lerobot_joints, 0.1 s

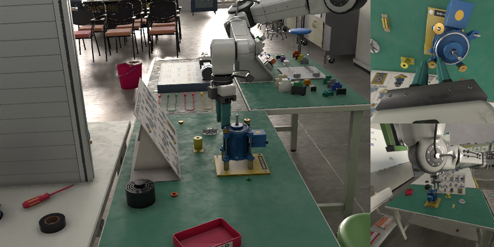R joints 42 80 -109 126 71 -81 69, 738 104 887, 0 0 -100, -32 95 0, 25. Torso joints 449. Base. Camera 866 1382 1369, 0 -93 -36, -100 2 -5
{"j1.pos": 41.8, "j2.pos": 80.2, "j3.pos": -108.9, "j4.pos": 126.4, "j5.pos": 70.6, "j6.pos": -80.8, "j7.pos": 69.3, "grip.pos": 26, "t1.pos": 449.0, "forward.pos": 0.0, "left.pos": 0.0, "turn_left.pos": 0.0}

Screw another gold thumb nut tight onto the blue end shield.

{"j1.pos": 40.8, "j2.pos": 83.8, "j3.pos": -111.1, "j4.pos": 126.5, "j5.pos": 72.0, "j6.pos": -76.9, "j7.pos": 41.6, "grip.pos": 26, "t1.pos": 448.4, "forward.pos": 0.0, "left.pos": 0.0, "turn_left.pos": 0.0}
